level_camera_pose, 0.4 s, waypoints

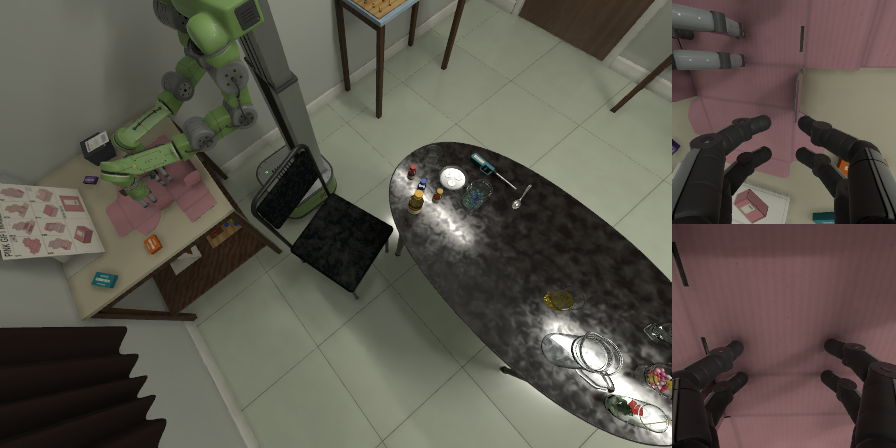R -972 1072 680, -8 99 -8, 66 -1 -75, 80, tips 18 -47 147, 18 48 146, -18 47 146, -18 -48 147. L -937 978 517, -32 95 8, 61 26 -74, 26, tips 19 21 147, 18 -21 146, -18 -20 146, -18 21 147. Base. Camera 1092, -12 93 34, 99 13 0
R257768420492599492566499425080t500500500i500500500m500500500r500500500 L266744379468595508561526426026t500500500i500500500m500500500r500500500 B500500500

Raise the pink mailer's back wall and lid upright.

R257771421491599492566500425089t499497500i500506501 L264747377479596483565501424026
